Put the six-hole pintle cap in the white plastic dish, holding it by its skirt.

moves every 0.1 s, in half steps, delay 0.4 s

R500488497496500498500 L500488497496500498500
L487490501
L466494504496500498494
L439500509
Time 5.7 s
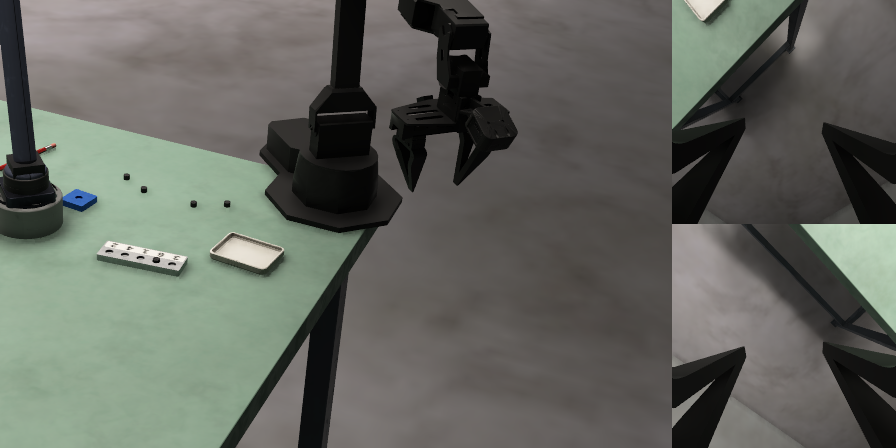C528 R349658469499600502590500544066 L551658573500600502590500544066

L413504513494502500496
L394510516
L383516519493502501495
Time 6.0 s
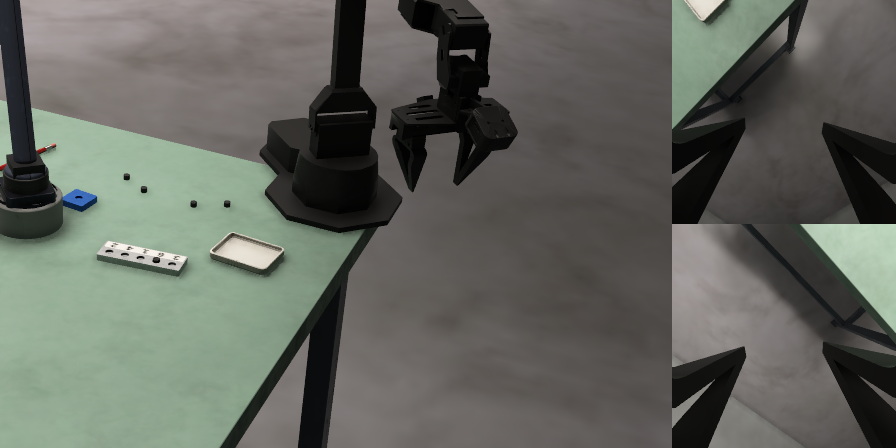C528 R349658469499600502590500544066 L551658573500600502590500544066

L377520518
L376524519494502500496
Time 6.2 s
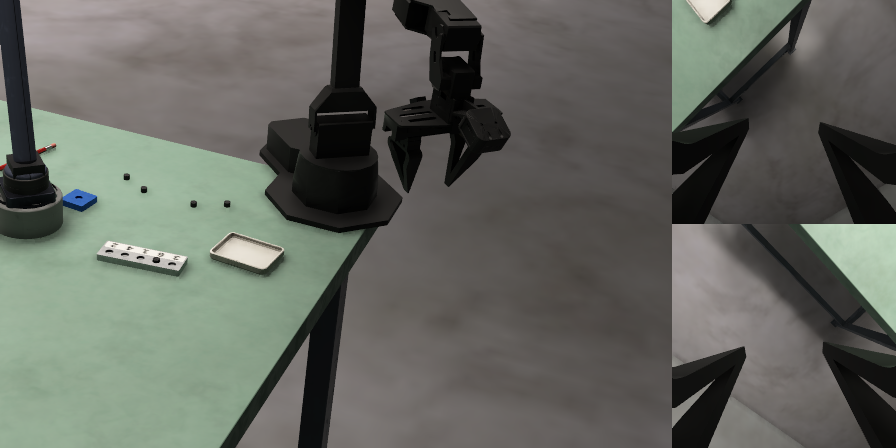C528 R349658469499600502590500544066 L547659574500600502589499545060

L377526521
L377530521497502500495
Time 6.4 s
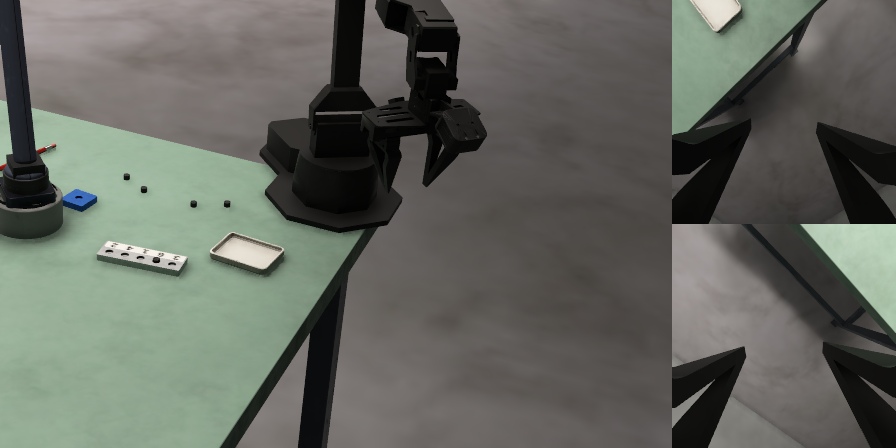C528 R349658469499600502590500544066 L542660575500600502589499545056

L377530518
L379528517497502500496
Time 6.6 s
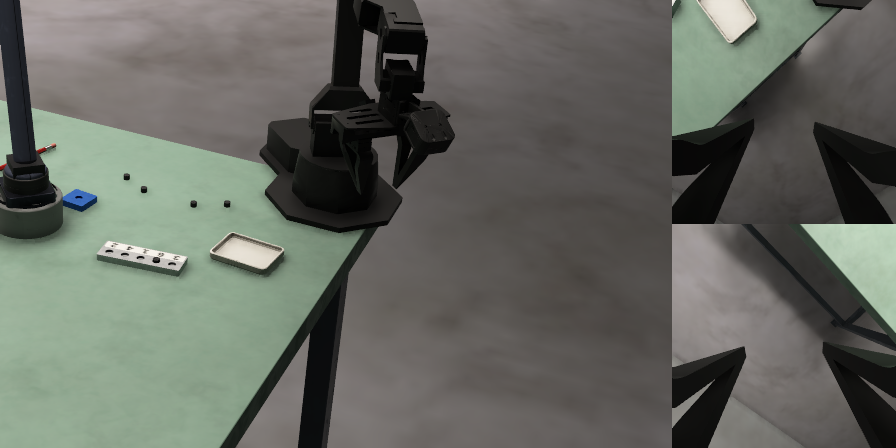C528 R349658469499600502590500544066 L533662576499600502589500545051

L380530516
L380534516499504501496
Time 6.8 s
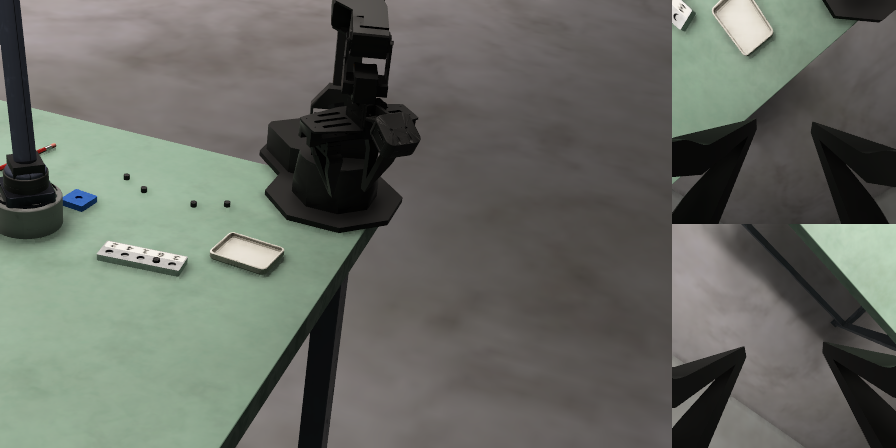C528 R349658469499600502590500544066 L520666577500600501589500546047

L379536514
L378536510496502501500
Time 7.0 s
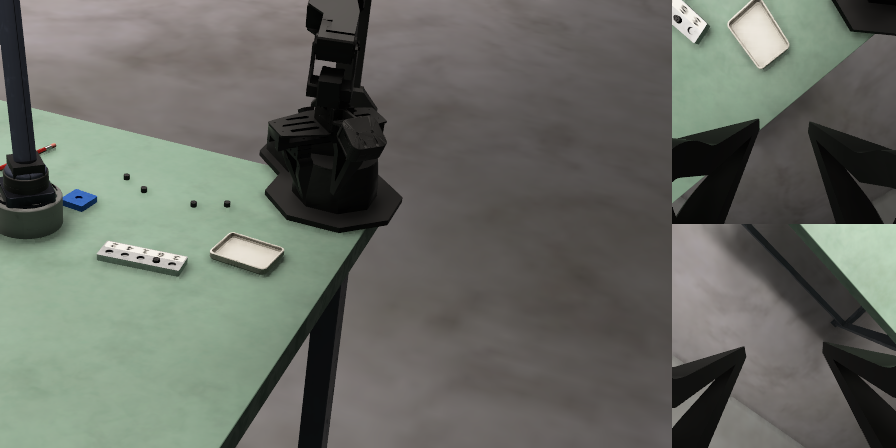C528 R349658469499600502590500544066 L511668579500600501589500546042

L376540508494502502500
L375548507
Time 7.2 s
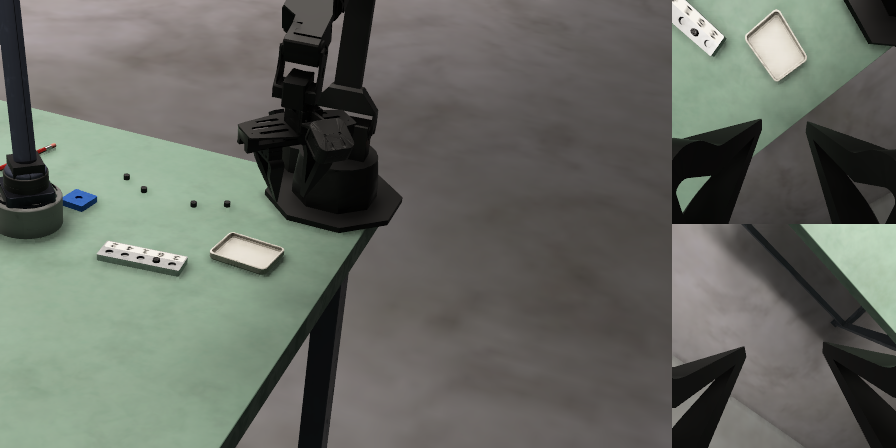C528 R349658469499600502590500544066 L501671580500600501589500546038

L379554506
L386560505494502502497
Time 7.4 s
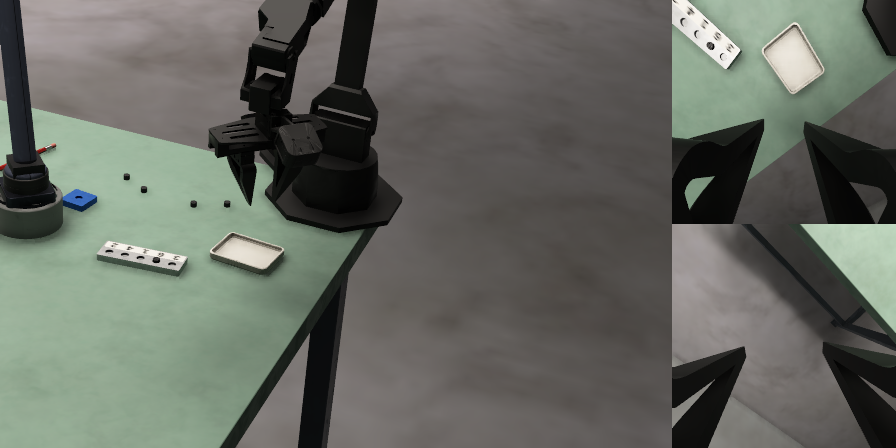C528 R349658469499600502590500544066 L494673581500600501589500545034

L403556503
L425546503
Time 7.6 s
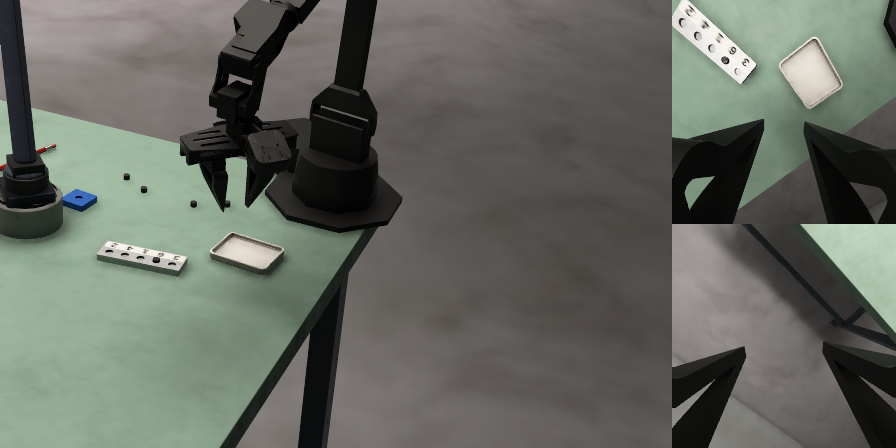C528 R349658469499600502590500544066 L483678583500600501589499545034

L449534500
L469522498
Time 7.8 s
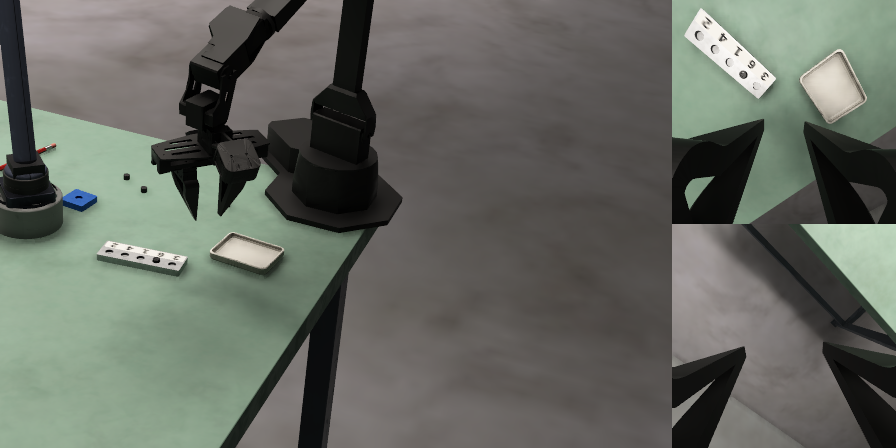C528 R349658469499600502590500544066 L474683584500600500589500545034

L480512496497500503500
hold
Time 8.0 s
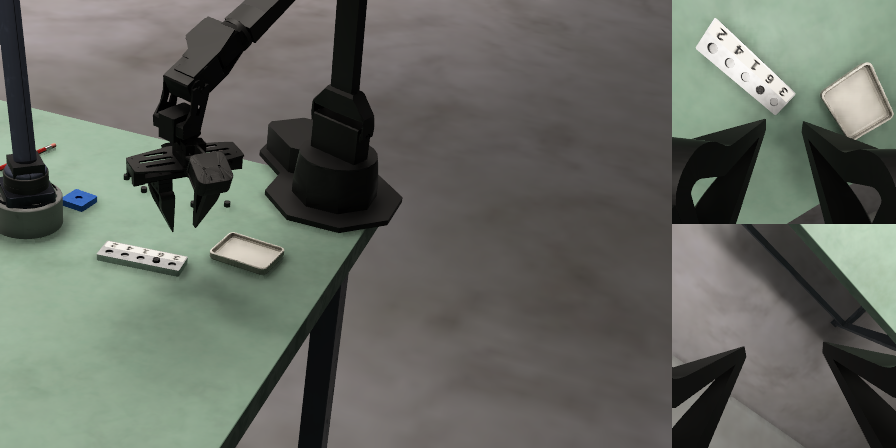C528 R349658469499600502590500544066 L466689584500600500589500545031

hold
hold
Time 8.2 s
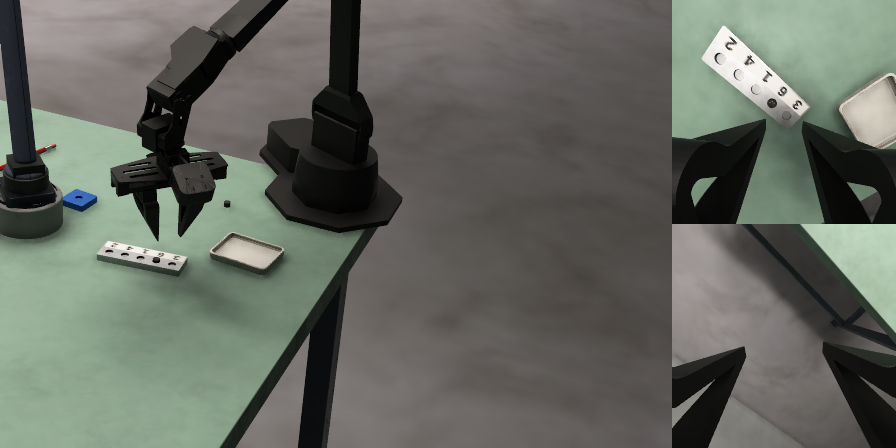C528 R349658469499600502590500544066 L462693585500600500590500544031

L490494498
L490500501498502504500
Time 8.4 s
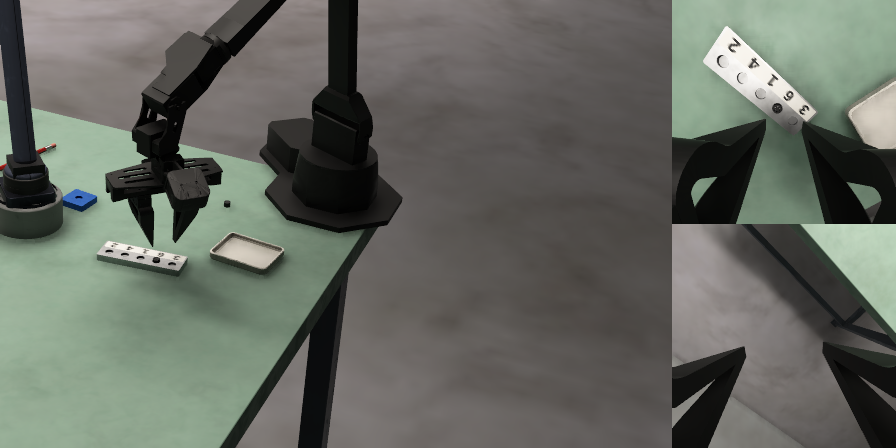C528 R349658469499600502590500544066 L460694585500600499590500544031

L487508503
L487518503500504506500
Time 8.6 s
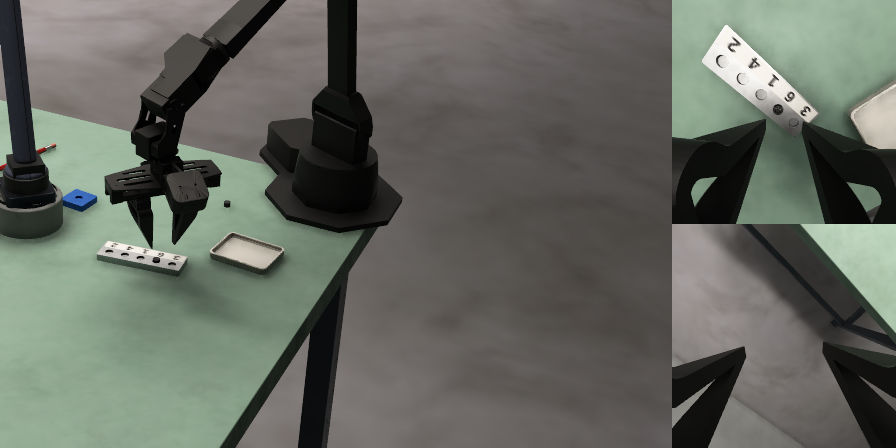C528 R349658469499600502590500544066 L460695585500600500590500545031

L488526505501504507497
L490526504
L493522501500500506491
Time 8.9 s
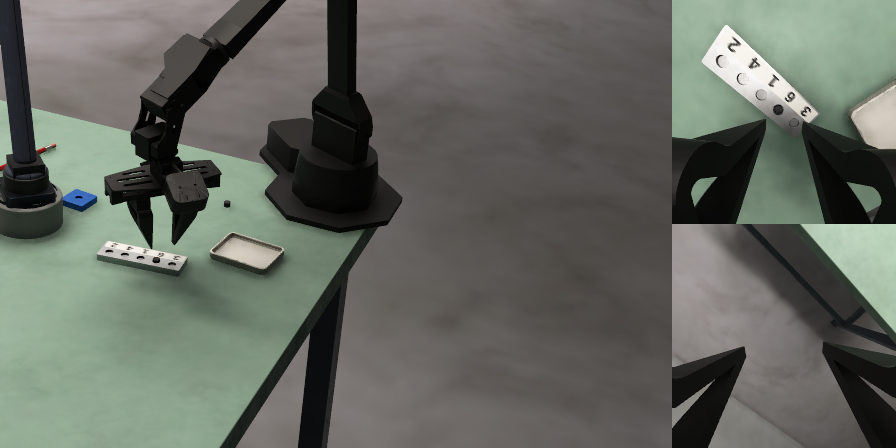C528 R349658469499600502590500544066 L460695585500600500590500545031

L496514501498500504500
L497510500
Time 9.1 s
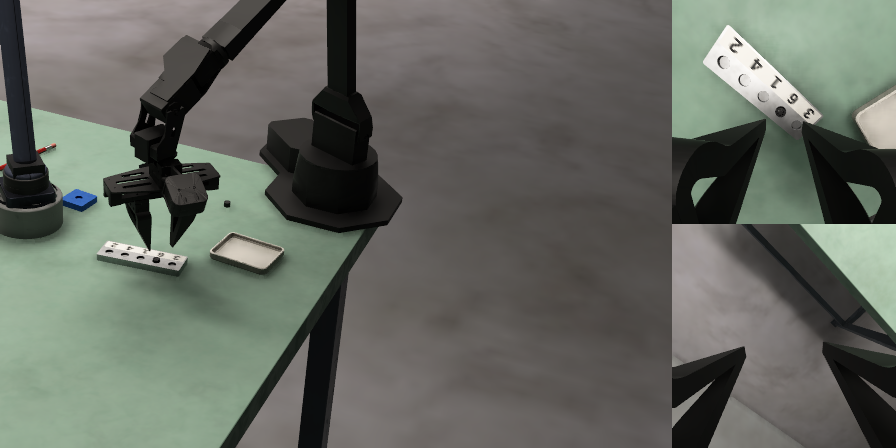C528 R349658469499600502590500544066 L460696585499600499589501545031

hold
hold
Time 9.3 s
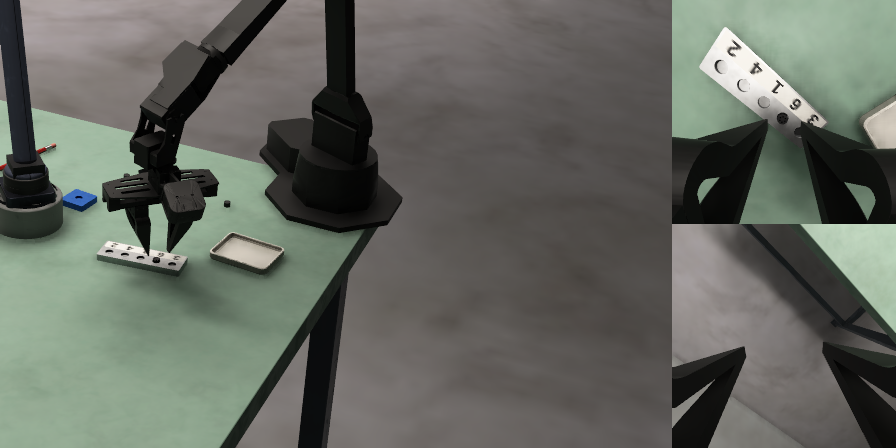C528 R349658469499600502590500544066 L459699586497600500590502543028

hold
hold
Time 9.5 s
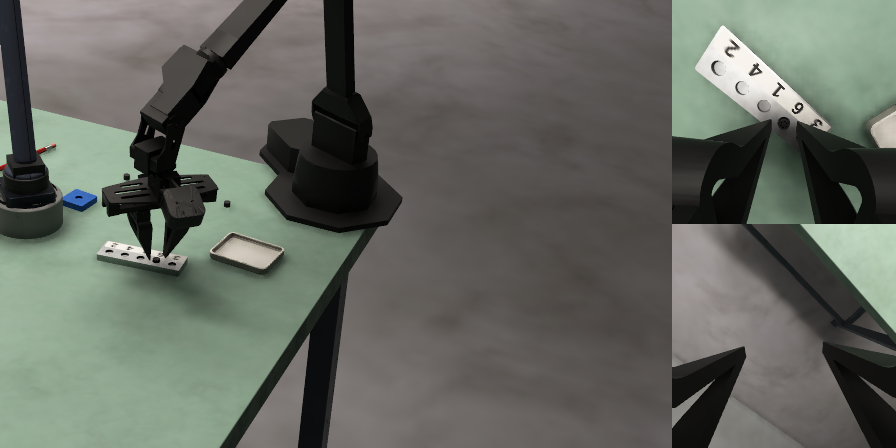C528 R349658469499600502590500544066 L458701586497600500590503544021

L497496500499502501496
hold
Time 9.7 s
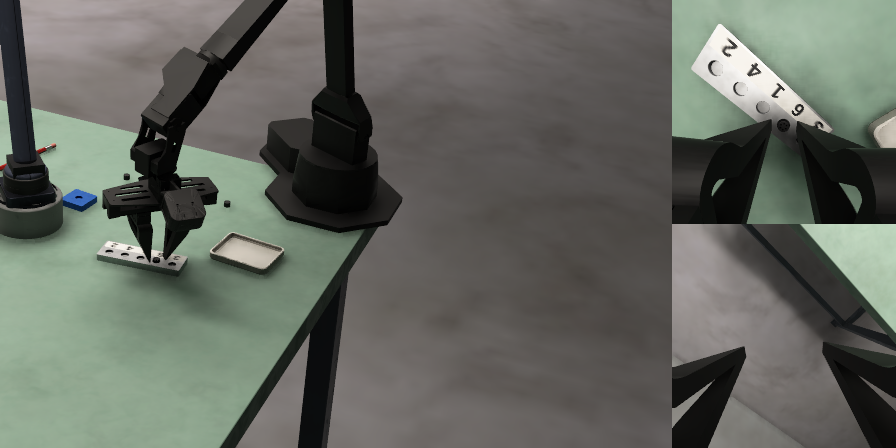C528 R349658469499600502590500544066 L458702586496600500590503544021

L497496500499500501496
L497496500499500501496
L497496500499500501496
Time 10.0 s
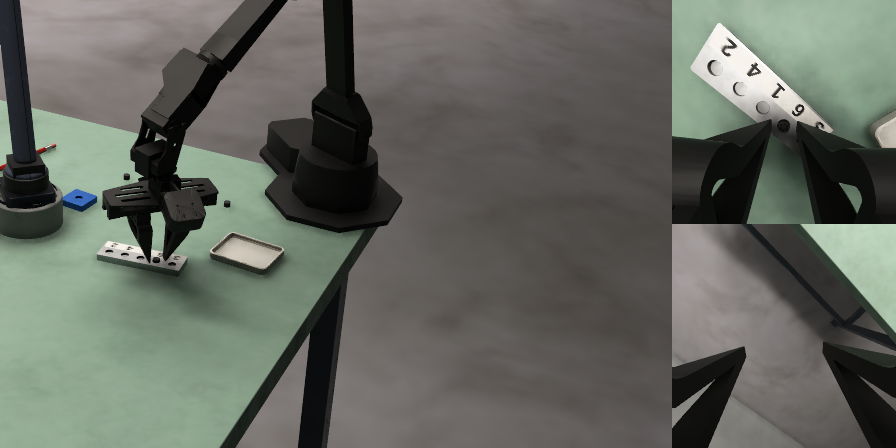C528 R349658469499600502590500544066 L458702586496600500590504544021

L497496500499500501496
hold
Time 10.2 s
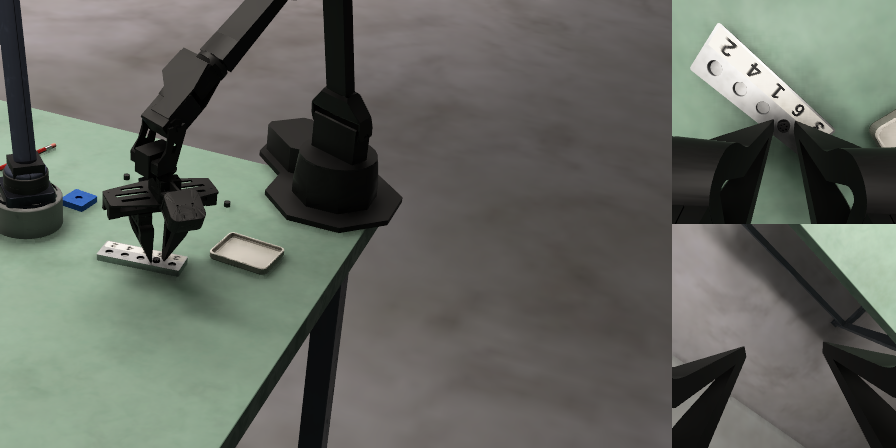C528 R349658469499600502590500544066 L458702586496600500590504544017

L497496500500500500497
hold
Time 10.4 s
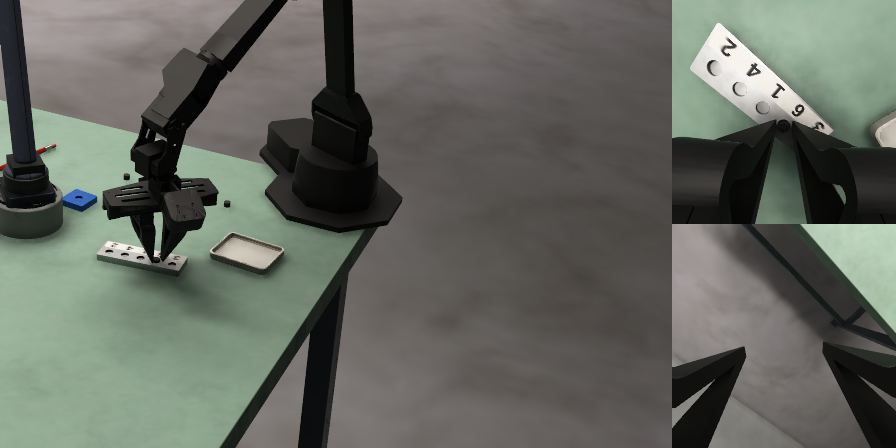C528 R349658469499600502590500544066 L458702586496600500590504544013

hold
hold
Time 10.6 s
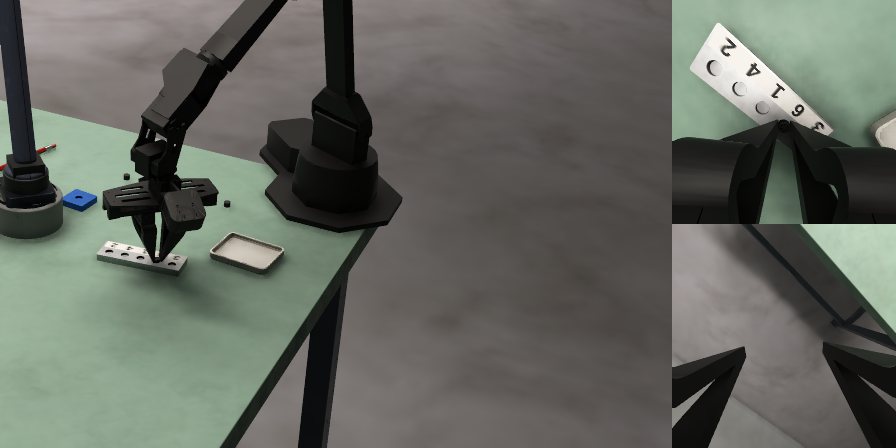C528 R349658469499600502590500544066 L458702586496600500590504544010

hold
L492484494497500503500
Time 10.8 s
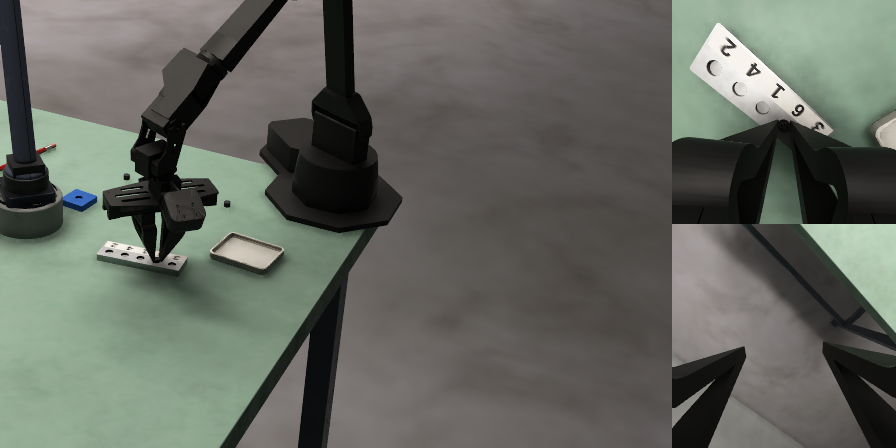C528 R349658469499600502590500544066 L458702586496600500590504544010

L488472489494500505500
L488462489
L489452488
L502442490494498505500
L520436496496498504500
L546436507
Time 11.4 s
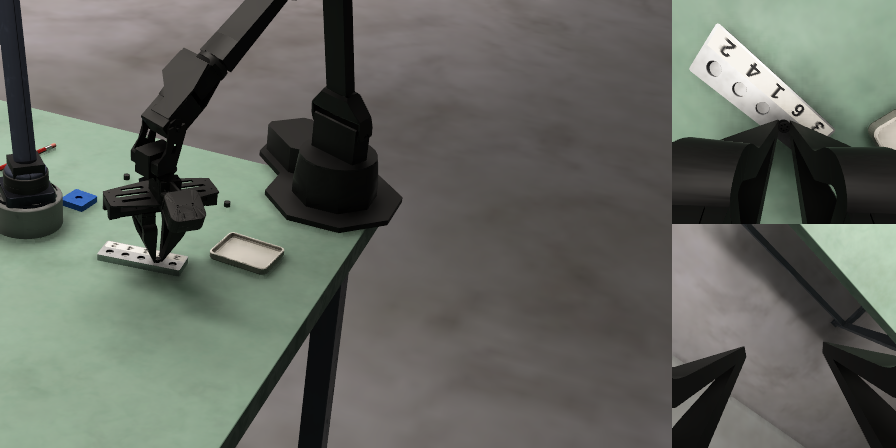C528 R349658469499600502590500544066 L459702586497600500590503544009

L573440518
L596456530
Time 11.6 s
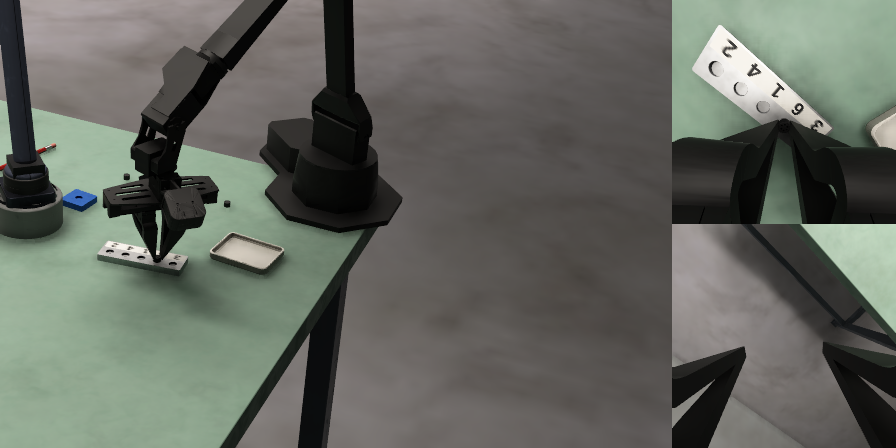C528 R349658469499600502590500544066 L459701586497600500590503543009

L606474535497498503500
L608494538
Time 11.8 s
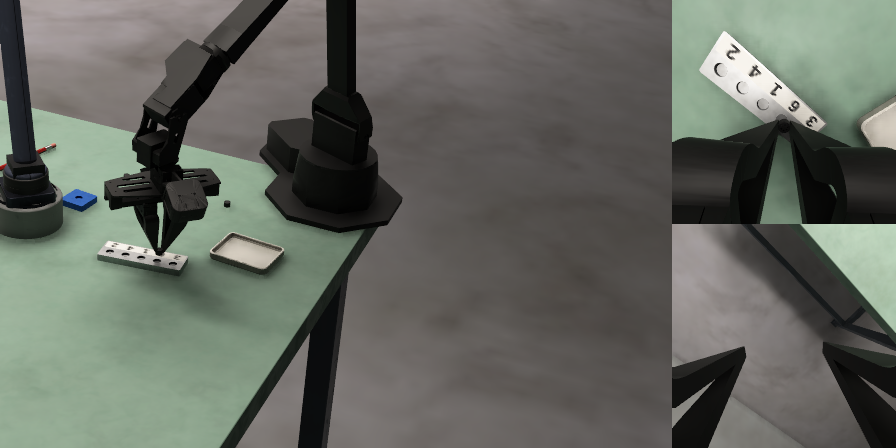C528 R349658469499600502590500544066 L459698586497600500590503543009

L603508537
L583518530
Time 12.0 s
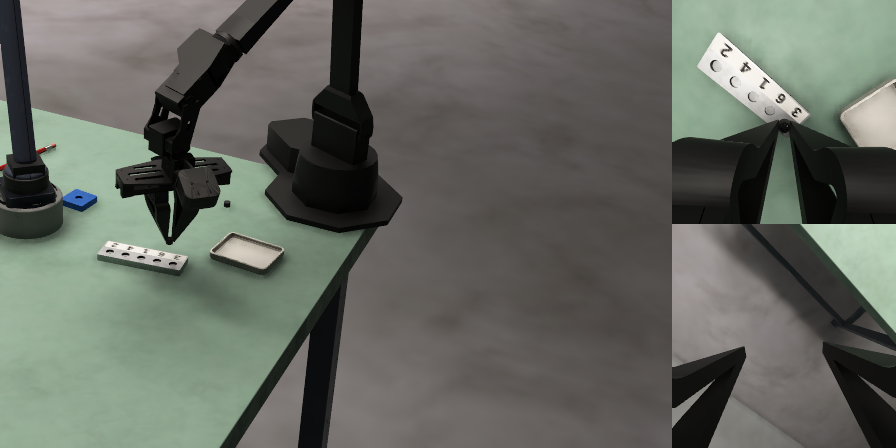C528 R349658469499600502590500544066 L464693588496600499590504544009

L561524521
L539524514499498501500
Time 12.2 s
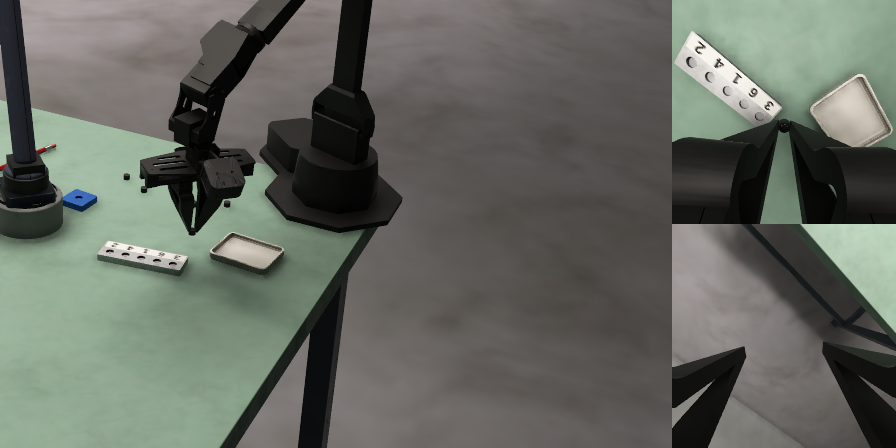C528 R349658469499600502590500544066 L472691591496600499590504544009

L522522507500498500500
L511512503
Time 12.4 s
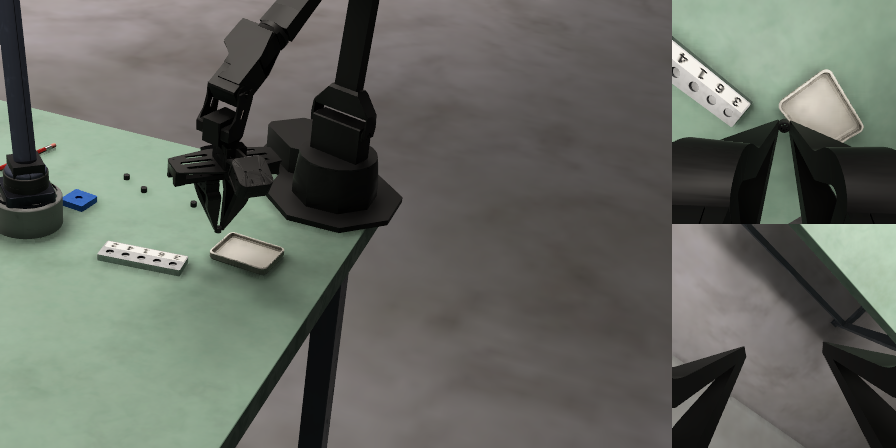C528 R349658469499600502590500544066 L481692594497600499590503544009

hold
hold
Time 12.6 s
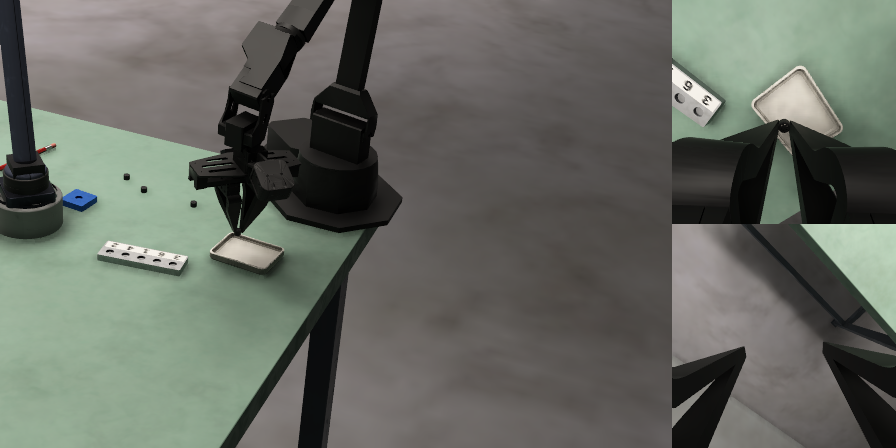C528 R349658469499600502590500544066 L486694596496600499590503544009

hold
L499506499
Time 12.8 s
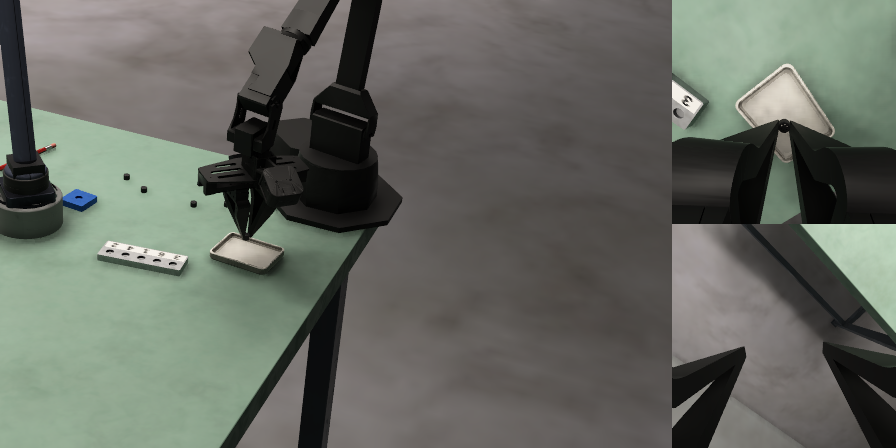C528 R349658469499600502590500544066 L489697597497600500589503545009

L499512499499500499500
L497520500499502499500
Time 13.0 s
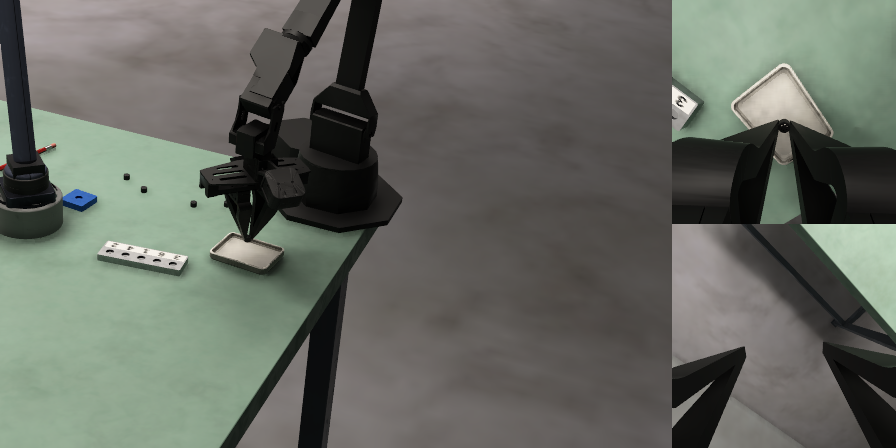C528 R349658469499600502590500544066 L490697598497600500589503545009

L499526501
L496524501499502499500
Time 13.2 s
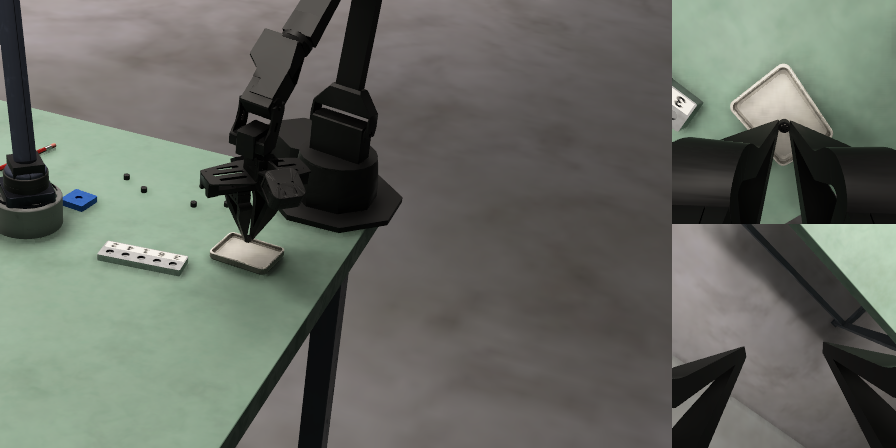C528 R349658469499600502590500544066 L490697598497600500589503545009

L497520500
L497514500
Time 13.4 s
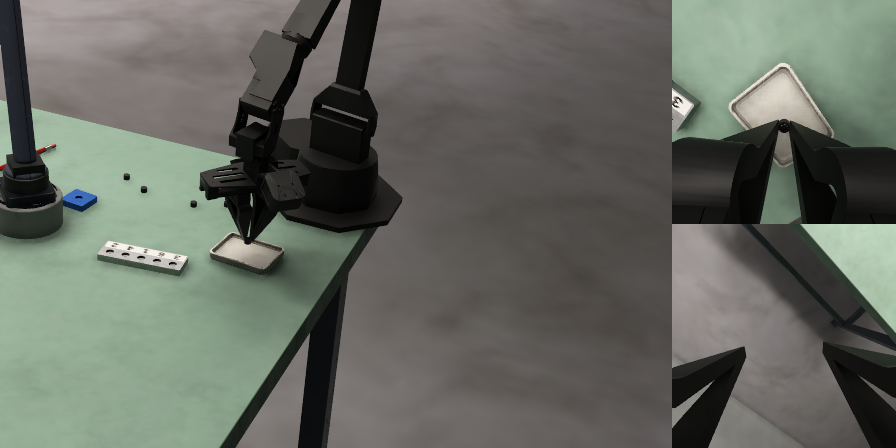C528 R349658469499600502590500544066 L490698598497600500589503545009

hold
L499504501
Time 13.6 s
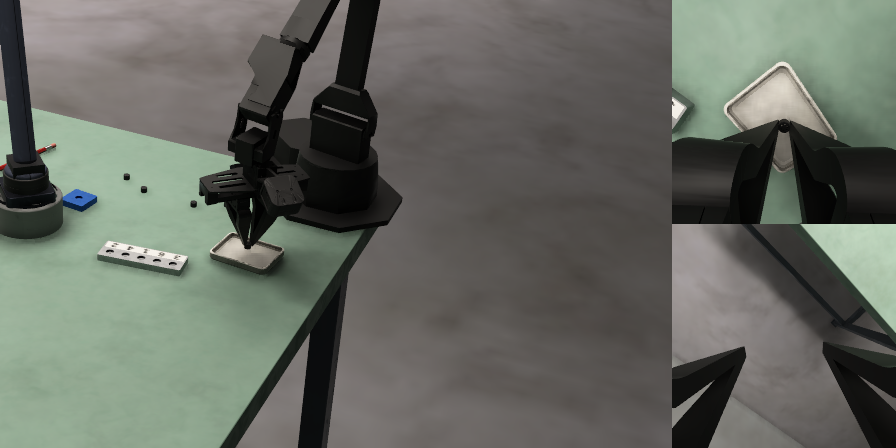C528 R349658469499600502590500544066 L490700598497600500590502545009

hold
hold
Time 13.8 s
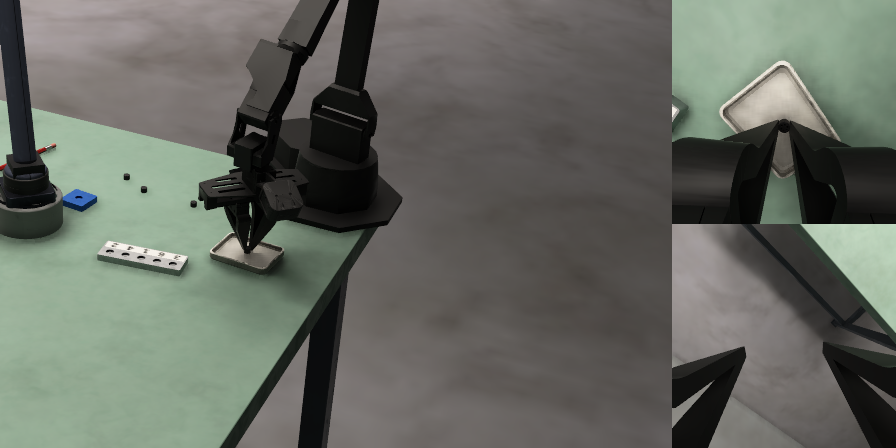C528 R349658469499600502590500544066 L490702598498600500590502544009

L498494494499500501500
hold
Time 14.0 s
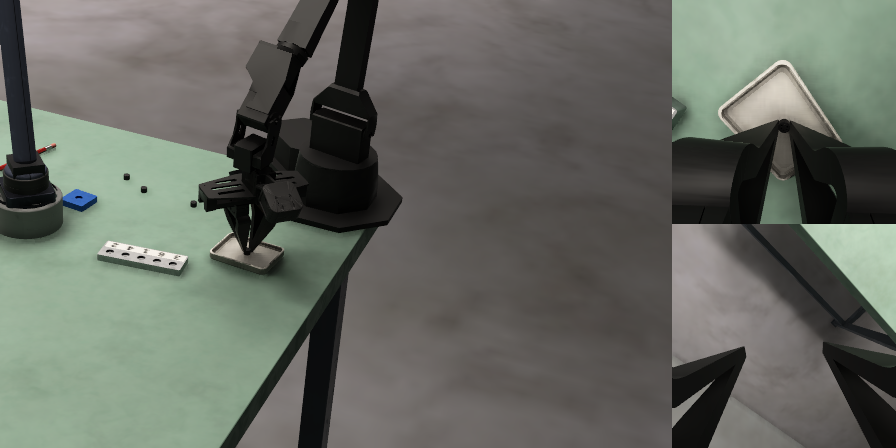C528 R349658469499600502590500544066 L490703598498600499590502544009

hold
hold
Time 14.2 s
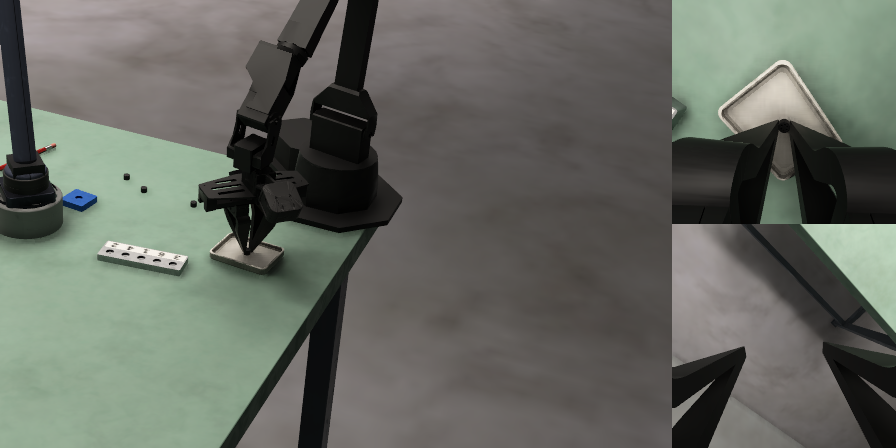C528 R349658469499600502590500544066 L490703598498600499590502544009

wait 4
L496494493497500503514
hold
hold
L498494494
L496492493
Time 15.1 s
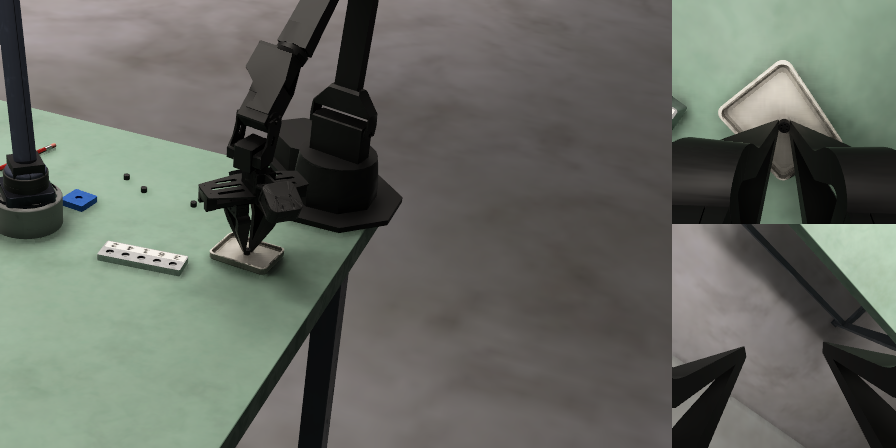C528 R349658469499600502590500544066 L490703598498600499590502544009

L494482490496500501500
L492468485494500502500
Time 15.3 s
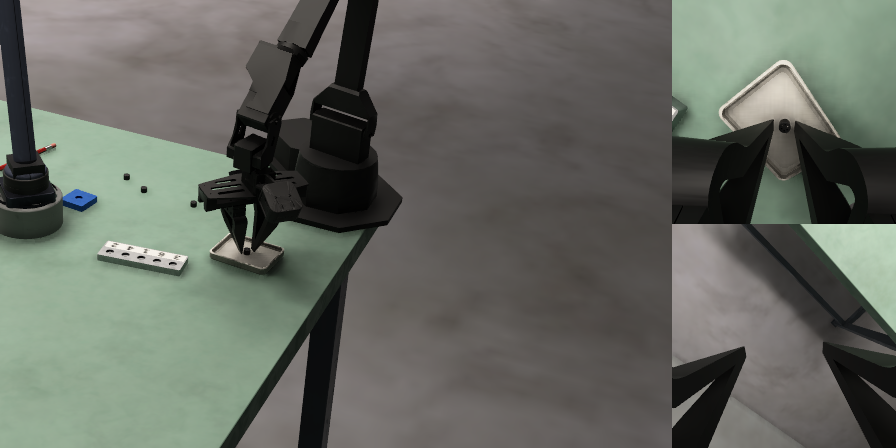C528 R349658469499600502590500544066 L489703598498600499590502544022

L490444485
L490420485493500504510
L489398491
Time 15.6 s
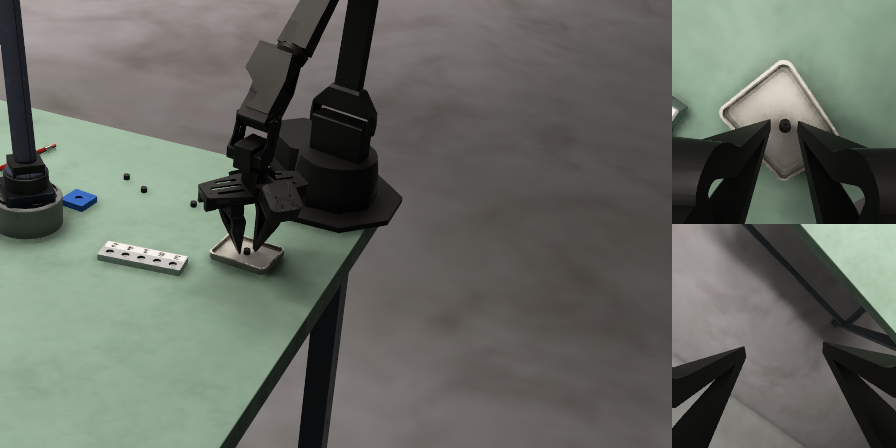C528 R349658469499600502590500544066 L489703598498600499590502544023

L490386495494500502539
L492390497
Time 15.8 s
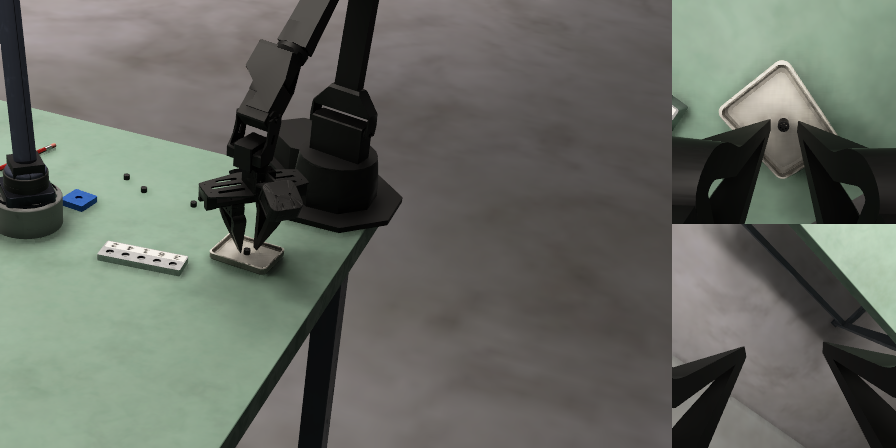C528 R349658469499600502590500544066 L490702598498600500590502544023

L493408495496502504500
L495436494
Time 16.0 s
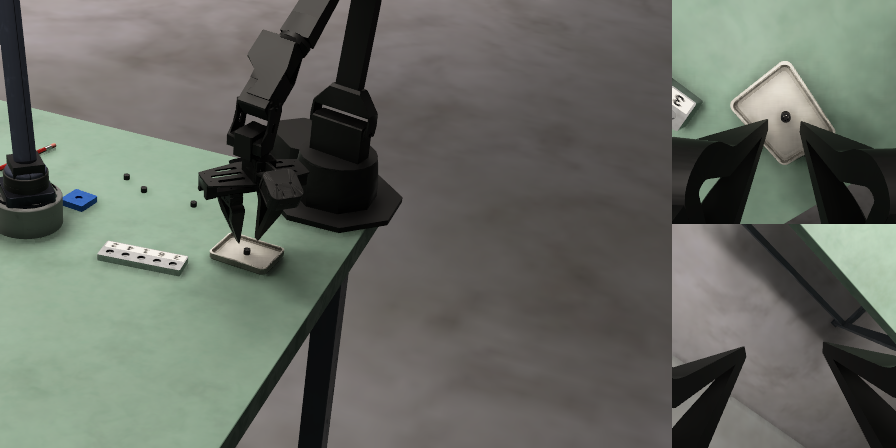C528 R349658469499600502590500544066 L489698597498600499590502544027

hold
L495474491
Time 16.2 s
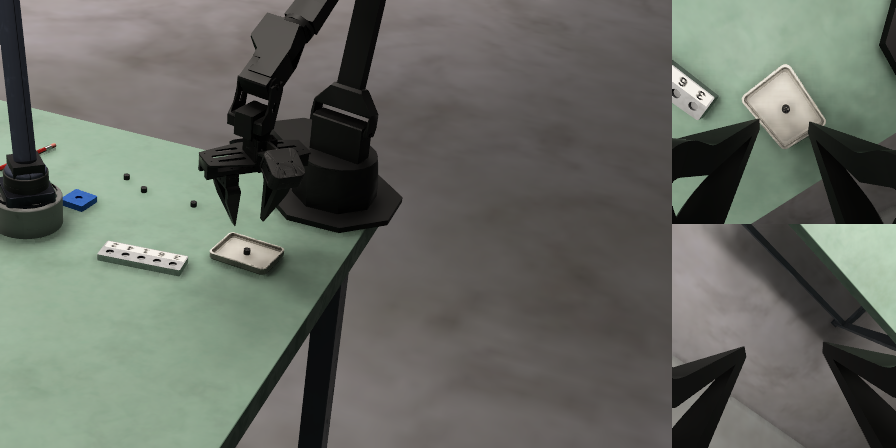C528 R349658469499600502590500544066 L489688597498600499589502545046

hold
hold
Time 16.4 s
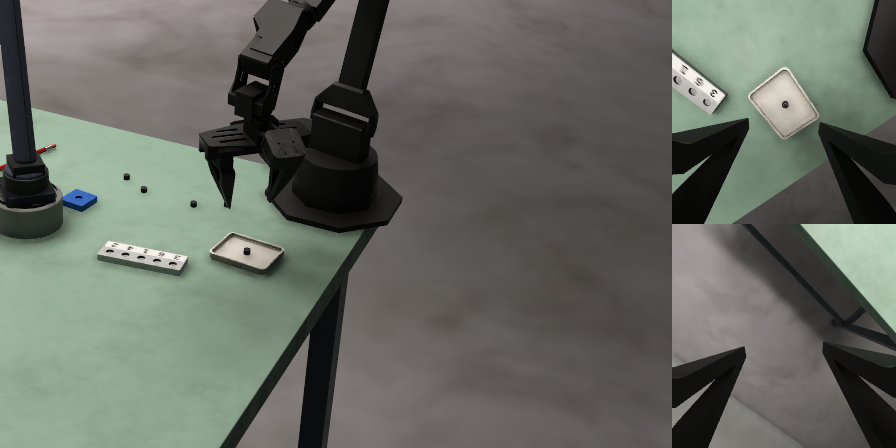C528 R349658469499600502590500544066 L489682598498600499590502544064

hold
hold
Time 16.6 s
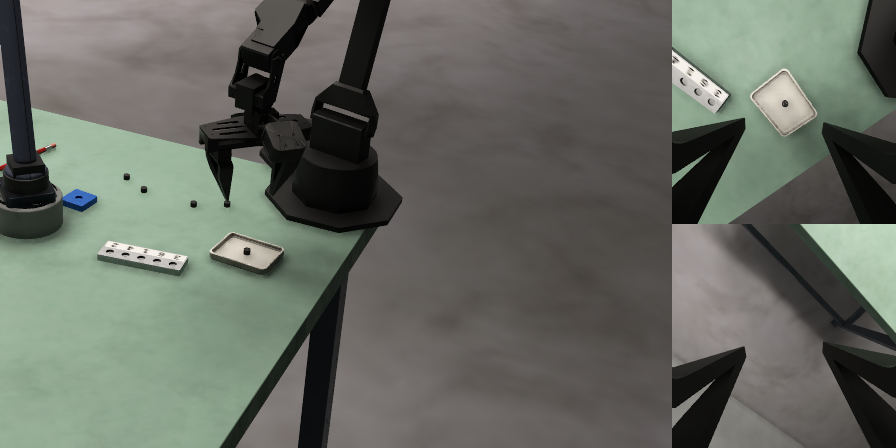C528 R349658469499600502590500544066 L489680598498600499590502544066

hold
hold
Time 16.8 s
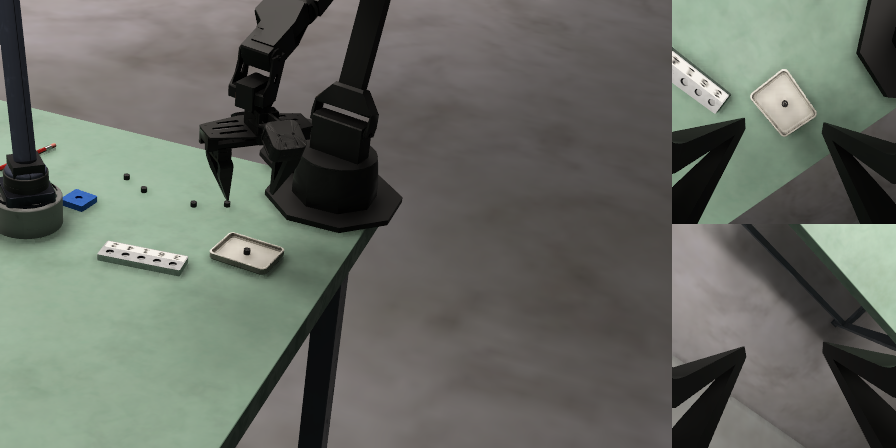C528 R349658469499600502590500544066 L489680598498600499590502544066

hold
hold
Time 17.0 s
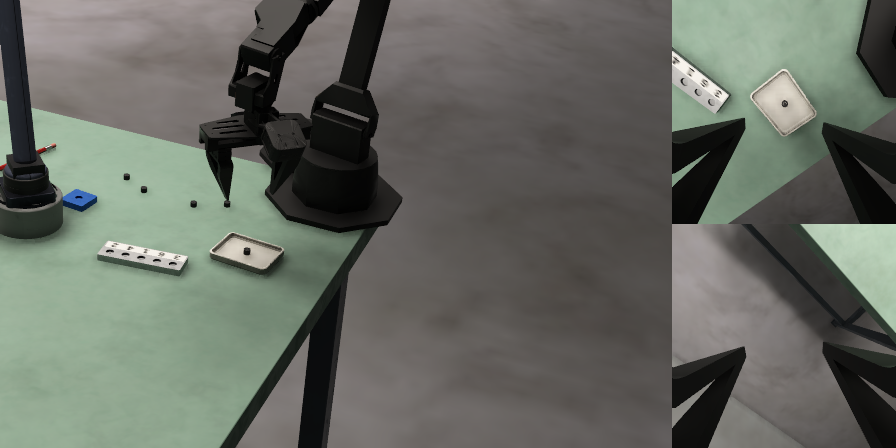C528 R349658469499600502590500544066 L489680598498600499590502544066

hold
hold
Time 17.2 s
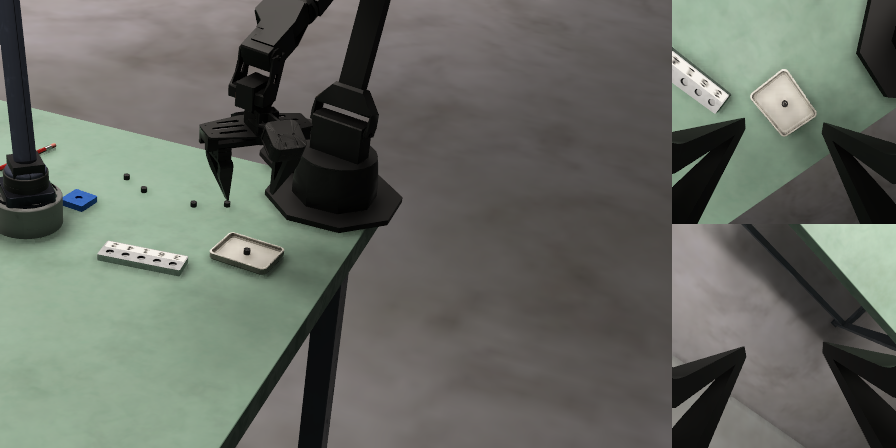C528 R349658469499600502590500544066 L489680598498600499590502544066

hold
hold
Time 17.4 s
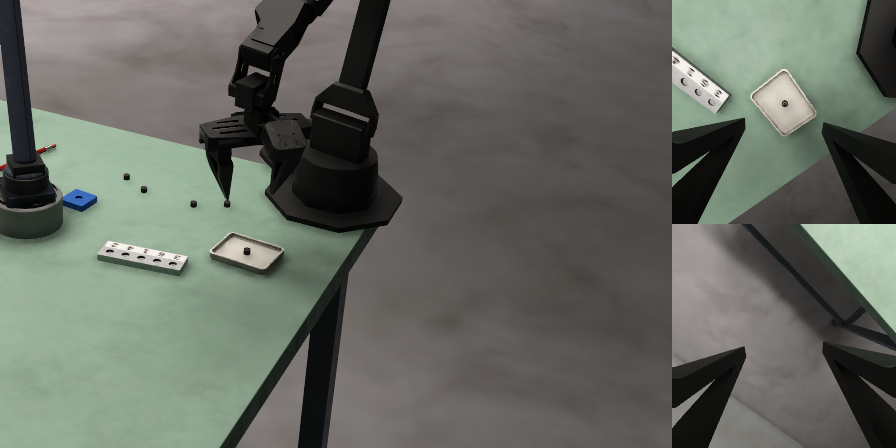C528 R349658469499600502590500544066 L489680598498600499590502544066

done
